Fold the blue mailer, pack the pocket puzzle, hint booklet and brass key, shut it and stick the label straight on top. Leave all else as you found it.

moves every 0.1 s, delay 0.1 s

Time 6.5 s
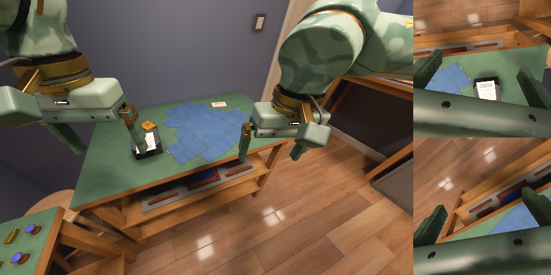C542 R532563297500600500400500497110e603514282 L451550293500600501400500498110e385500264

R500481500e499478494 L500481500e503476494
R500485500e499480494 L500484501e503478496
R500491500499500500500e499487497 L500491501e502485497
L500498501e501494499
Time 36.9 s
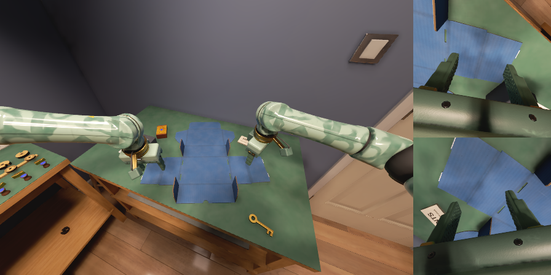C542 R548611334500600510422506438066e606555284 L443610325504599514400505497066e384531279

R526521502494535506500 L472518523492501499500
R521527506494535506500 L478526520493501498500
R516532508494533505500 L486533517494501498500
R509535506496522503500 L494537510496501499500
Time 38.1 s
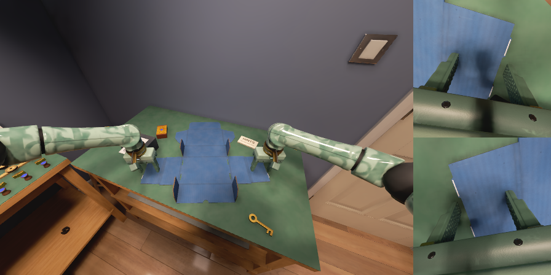C542 R558635337494600500400494499066e606565282 L431635336506600500400506498066e390546285

R496505503500499502500 L512505497500499498500
R494505503 L515504497
R492504503 L514503498
R492499502501498504500 L510499499499500496500
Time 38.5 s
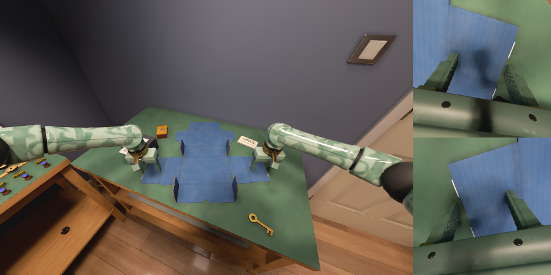C542 R558635337495600499400495499068e605565283 L434635335505600501400505498068e392546287

R492493502501498506500 L506493500500500494500
R493485501501498508500 L506484500500500492500
R493478499501499509500 L507478499500500491500
R493484498 L507484498
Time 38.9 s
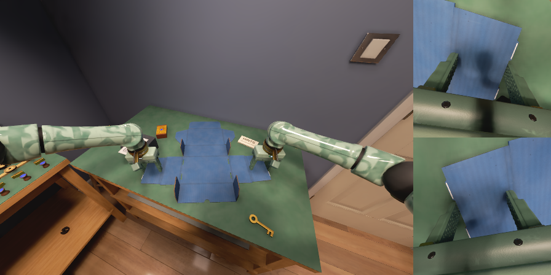C542 R557631337489599500401489498068e607563280 L435631335511599500401511497068e389544284

L506494499
hold
hold
R491488499500499506500 L510488499501500495500
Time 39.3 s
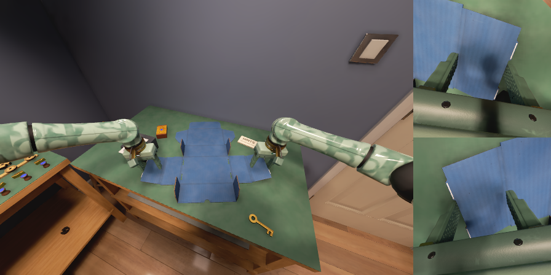C542 R556629337486599500401486498068e608563280 L435628335513599500401513497068e388543283

R485477499499499508500 L515477500501500492500
R479474498500499507500 L521474499500500492500
R481482498 L520482499
R503499500 L499499499
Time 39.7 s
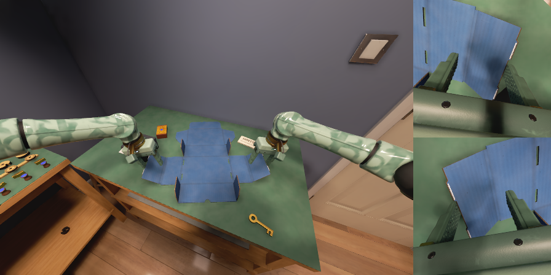C542 R551621337480598500402480497067e608560281 L440621335520598501402520497067e387541283

R524516501 L477516499
R524531500 L476531499
R511535500 L489535499e502516501
R498524500500500501500 L503523500501500499500
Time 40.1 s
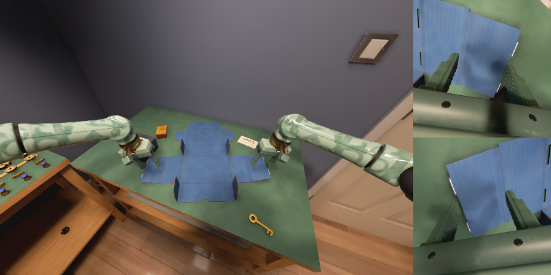C542 R558629337479598500402479497066e609565278 L434629335521598500402521497066e385546281

R492507500500500502500 L509507500501500498500
L507499499
R496499499
hold
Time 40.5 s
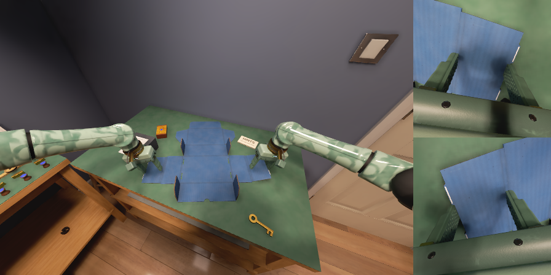C542 R556633337477597500403477497067e608566278 L436632335523597501403523497067e386547282

hold
L497499501500500503500
L492499503500500507500
L491503505500500510500
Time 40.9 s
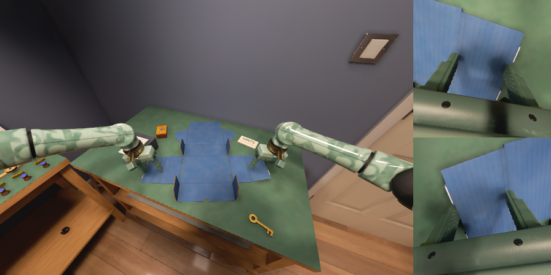C542 R556633337477597500403477497067e608566278 L434632335518598501402518497066e387546282

L494507504500500511500
L497508502
L500507500500500503500
L501506500
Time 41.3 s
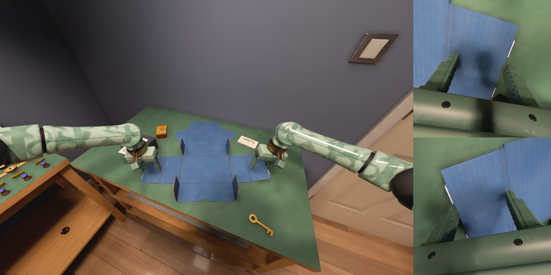C542 R556633337477597500403477497067e608566279 L433634337507600501400507497066e391546286

hold
hold
L505503499500500498500
L509500498
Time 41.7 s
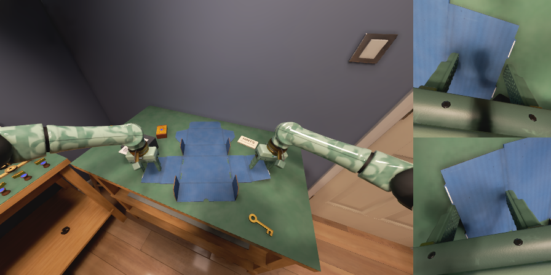C542 R556633337477597500403477497067e608566279 L433634337505600500400505497068e392546286

L510495497500500495500
L507489498500500493500
L505482499501500489500
L505480500501500487500
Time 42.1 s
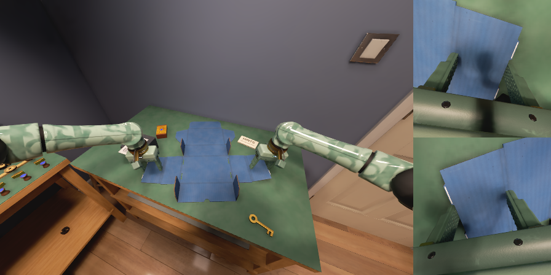C542 R556633337478597500403478497068e609566278 L435631336513599501401513497068e389545284

L505486500500500490500
hold
hold
hold
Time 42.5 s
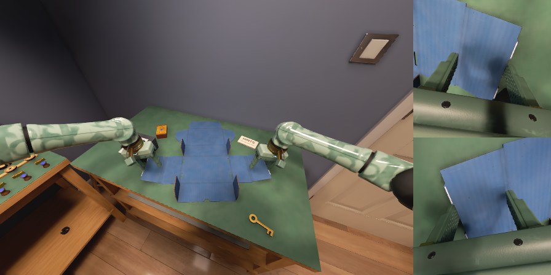C542 R556633337478597500403478497067e609566278 L435627336520598501402520497068e387544282

L506491499500500491500
L509482499500500484500
L512479499500500481500
L514481499501500482500
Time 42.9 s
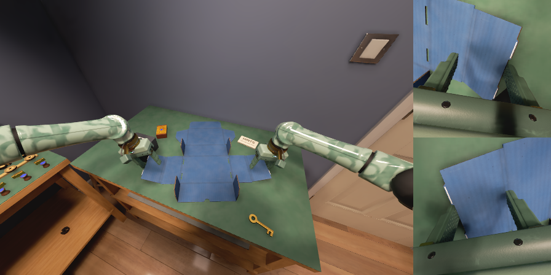C542 R557633337478597500403478497068e609566278 L437622336535594501406535497068e383545279

L515484499501500485500
L517487499500500489500
L518491499500500491500
L517495499500500492500
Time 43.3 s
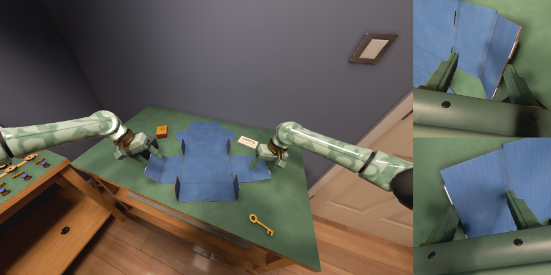C542 R557633337478598500403478497068e609566278 L442615336548588502412548497067e380546277

L512500499
hold
hold
L505505499
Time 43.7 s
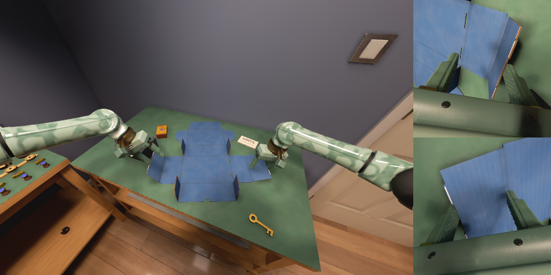C542 R556633337478597500403478497068e608566279 L443614337550587502413550497067e380546277

hold
L499507499499501500500
L483514499499500507500e500496500
L472524498500500514500
L474536499500500517500
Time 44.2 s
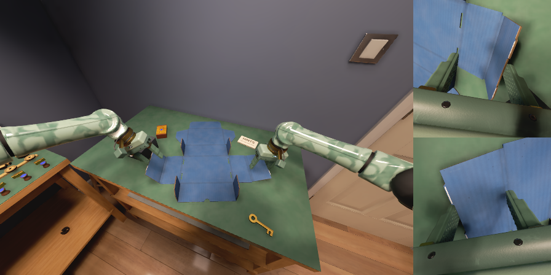C542 R556633337477597500403477497067e608566278 L439617336543590501410543497066e381545277

L483539499500500517500
L495528499500500512500
L502513500500500506500
L506504499
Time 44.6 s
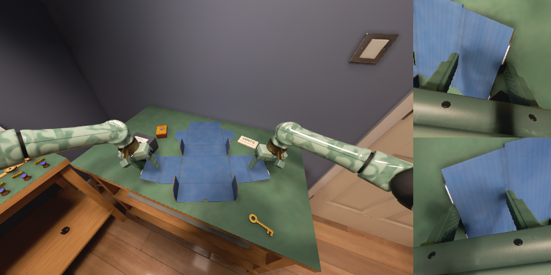C542 R555633337477597500403477497066e608566278 L433631336524597500403524497066e385547281

L507501499500500501500
hold
L502499500
hold
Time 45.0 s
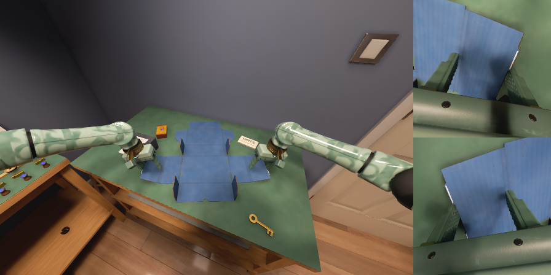C542 R556633337477597500403477497066e608566278 L435631336523597500403523497066e386547282

hold
hold
R496487501500501507500 L502489501501500492500
R491474502499501515500 L505478501501500485500
R485469501499500519500 L511473501501500481500
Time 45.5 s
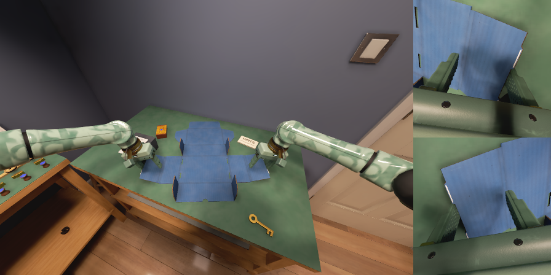C542 R554628337467594499406467498067e610565277 L436627336533594501406533497067e383547279

R481472500499500518500 L518474500500501481500
R478476499500500514500 L521475500500501485500
R477477499500500510500 L522476500500500491500
R477473499 L523473499500500495500
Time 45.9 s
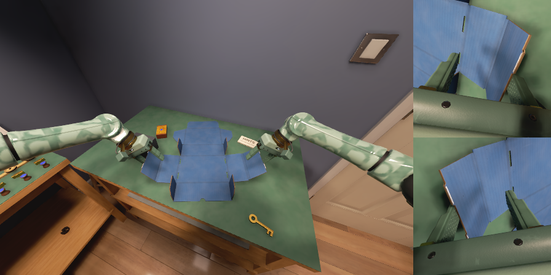C542 R545617338449586499414449498067e611565276 L444617336551586501414552498067e381548277

R476469499500500502500 L524469499500500498500e505484507
R472468499 L528468500
R467470498 L534470500
R461475498 L539475500
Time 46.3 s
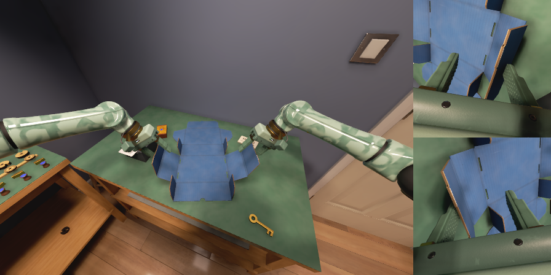C542 R534604337447585499415447498067e608560281 L456604337553585502415553498067e384541280

R456480498 L542480500
R461488499 L539488500
R468495499 L533495499
R472499499 L529499500
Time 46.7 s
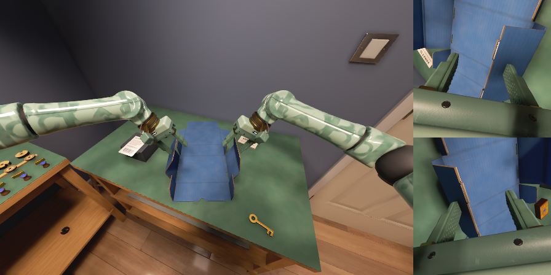C542 R518599337447585499415447498066e599558288 L472598337553585501415553498067e393538287

R476498499500500499500 L524497500500500501500
R495488499500500494500 L504488499500500506500e509481504
R517478500501500488500 L482478499500500513500
R533477500501500484500 L467478498500500516500
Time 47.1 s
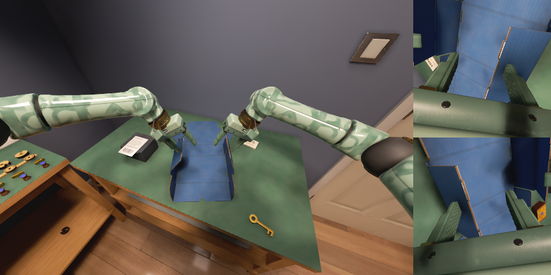C542 R516594337455589499411455498066e596553291 L474594337545589501411545498066e397531289

R537486500501499484526 L463488496501500517469
R527497502502493488500 L475506487504499515500
R514504504504487492500 L490520476508498513500
R506506504505483494500 L499527469511498512500
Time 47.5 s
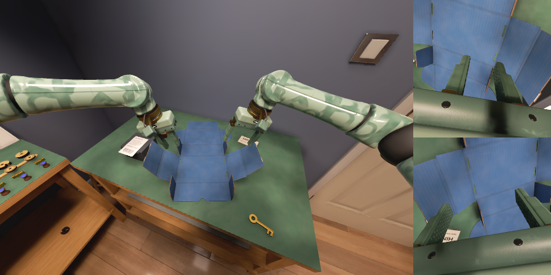C542 R526592338471596499405471488092e597547292 L465595332525597507403525498035e395524286

R503506504505482494500 L501527468512498511500
R502506504505483494500 L502528468512499511500
R502506504505483495500 L502528469511499511500
R502505503506483495500 L502527469511498511500
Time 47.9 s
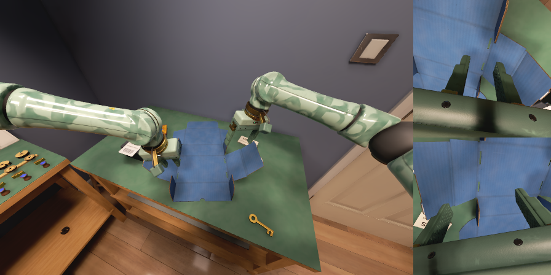C542 R527595340479598500409480462092e594548293 L466607319509597524400510499035e399522288

R502505503506483495500 L501524471511498510500
R501506503505483495500 L501515481507499506500
R500506503505483495500 L501505493503499502500
R499505502506483495500
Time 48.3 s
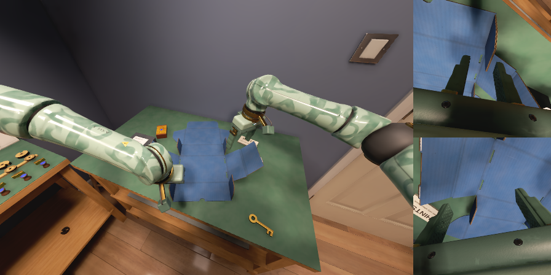C542 R528597341485599503421490440092e592550294 L466613311500594535400500498035e406523292

R499505502506482495500
R499505502505482494500
R499506501505483494500
R498506501506483495500 L499500500
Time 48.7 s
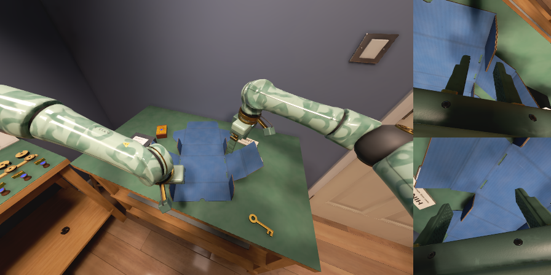C542 R528600342492599508439501421092e590552295 L466613311500594535400501498035e406523292

R497505500506483495500
R497505500505483495500
R497505499505483495500
R497506499505483495500
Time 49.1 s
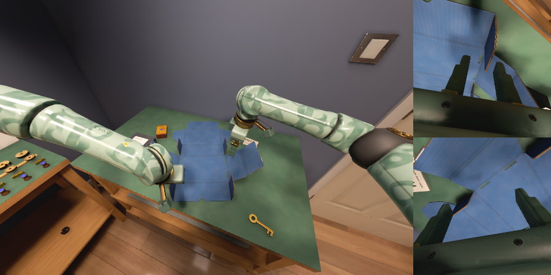C542 R526602342496599514461512409092e589554295 L466613311500594535400501498035e406523292

R497506499505483495500
R497506498505483495500
R497505497506483495500
R497506496506483495500e500511497
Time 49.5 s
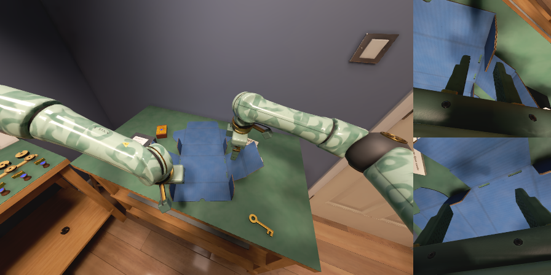C542 R525605342499598521486521403092e588557295 L466613311500594535400501498035e406523292

R497506497505484495500
R498504497503490497500
R499501499501496499500
hold
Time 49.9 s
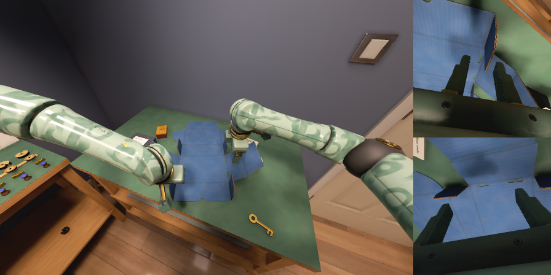C542 R524606341500597526502526403092e588560294 L466613311500594535400501498035e406523292

hold
L498510500504500501493
L496521501507500501500e498527504
L495527501509500500493e493539503
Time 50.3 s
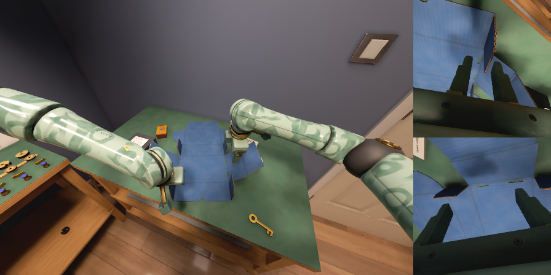C542 R524607341499597526502526403092e588560294 L465618312499592539400500498028e406528293

L494525501509500500500e492541500
L497516500506500500500
hold
hold
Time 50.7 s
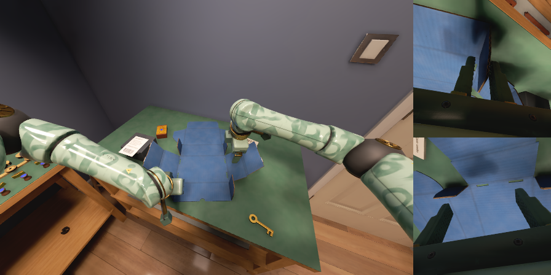C542 R524607341499597526502526403092e588560294 L464625312499588547400500497022e404539293

hold
L499500500500500500493
hold
L500499499500500500494
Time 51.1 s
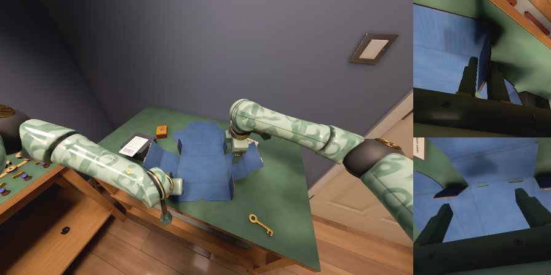C542 R524607341499597526502526403092e588560294 L464625312499588547400500497015e404539293

R500499499
L500499500500500500497
hold
L500500500500500500497
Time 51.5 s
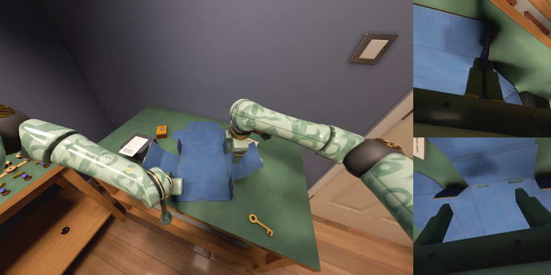C542 R524607341499597526502526403092e588560294 L464625312499588547400500498003e403539293

hold
L500499501496499500500
L500497503489499500500
L499495506484500500500
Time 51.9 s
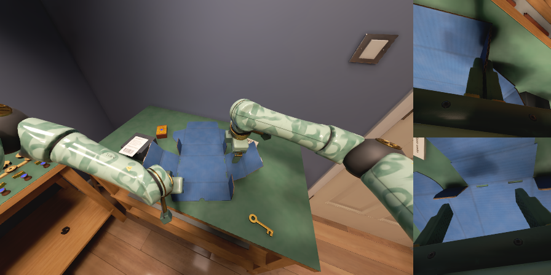C542 R524607341499597526502526403092e588560294 L464624313499592540400500497002e403537293

L499495507482500500500
L500495507482499499500
L501496507482499499500
L501496508482499500500
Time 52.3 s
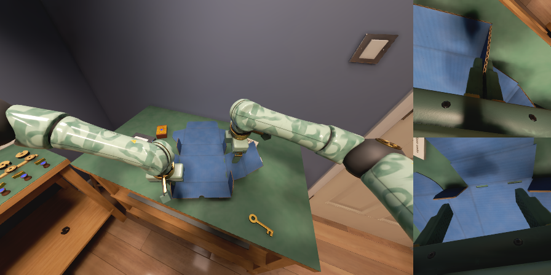C542 R524607341499597526502526403092e588560294 L463622316499599516400500497002e403533292

L500497508481500500500
L500498508481500500500
L500500507481499500500
L501501507482499500500
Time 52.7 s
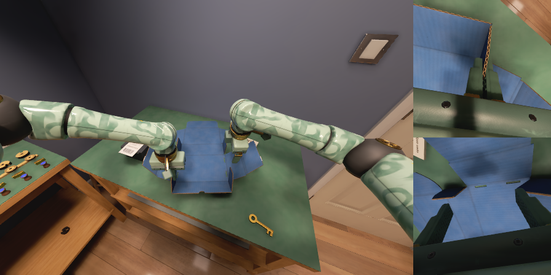C542 R524607341499597526502526403092e588560294 L463622319500599489400499497002e407534295

L501502507482499499500
L500503508482500499500
L500505508482500500500
L500505508483500500500e528524508
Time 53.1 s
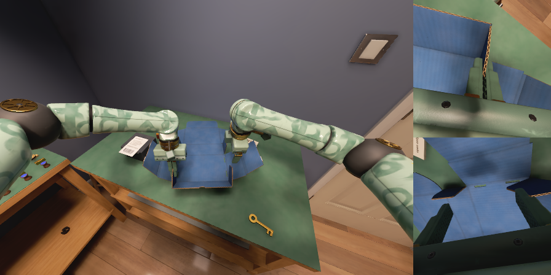C542 R524607341500597526502526403092e588560294 L463622323501593463400500497002e416541298

L501506508483500500500e530530505
L500506508483500500500e535533503
L502505509484500499500e543538499
L501507508489500499500e541539495
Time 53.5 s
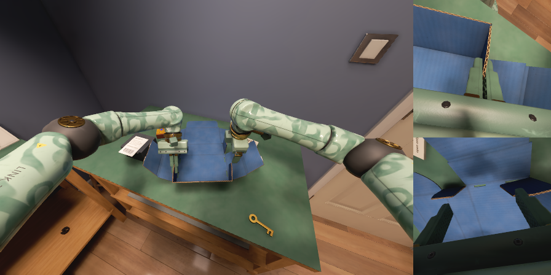C542 R524606341500597526502526403092e588560294 L464622327502580441400500497002e432553299

L499510507498500500500e523526495
L498513508506500501500e503511497
L498516512511500501500e490506499
L498518513512500501500e486506499
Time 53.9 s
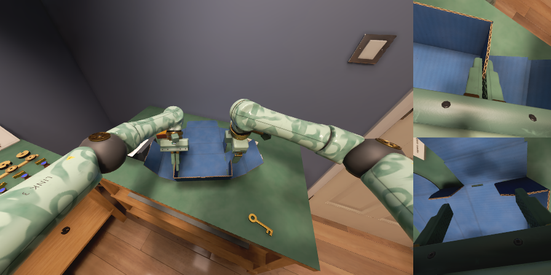C542 R524606341499597526502526403092e588560294 L463625331502581442400501497003e438560299

L498520512512500501500e484507498
L499518510511500501500e485507498
L499513506508500501500
L499509502
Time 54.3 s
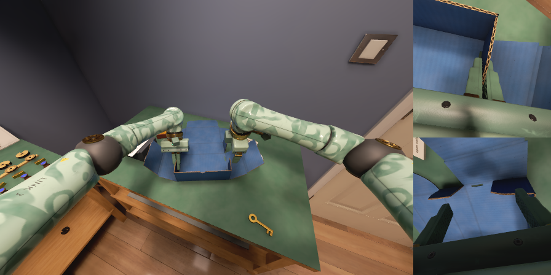C542 R524606341499597526502526403092e588560294 L463628334502587451400500497003e435561298

hold
hold
R493513504500499500500
R488524508500498500500
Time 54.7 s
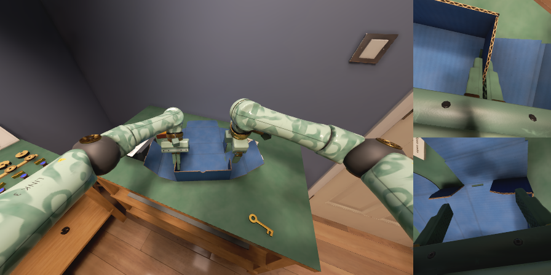C542 R523608342499597526502526403092e587561294 L463628334502588452400500497002e434561298

R490522506500498500500
R496512502
L499502499
R499506500 L499500499502500500526
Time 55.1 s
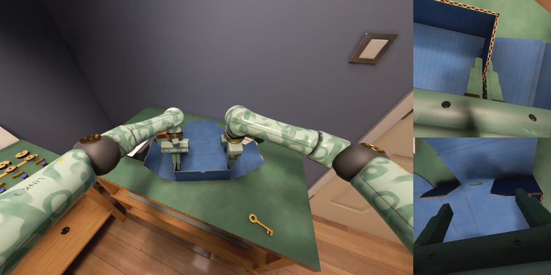C542 R521613343499597525504525403092e584564295 L463629334501588452400500497002e433561298

R499506501 L499499500501500500500
R499506502 L499499500
Le500504499
L500500500e501510497
